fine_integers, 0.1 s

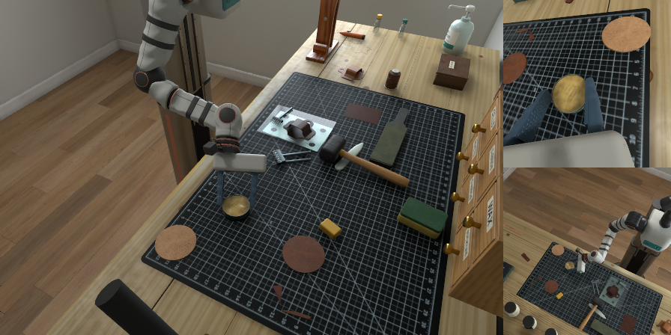R 333 -460 33, 31 -75 -58, -92 -39 1, 68. Camera 645 -907 691, -32 63 -71, 89 45 0
33345,-46002,3255,20128,-13324,10268,6773

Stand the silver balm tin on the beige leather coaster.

33333,-46100,3813,20112,-13314,10276,6282
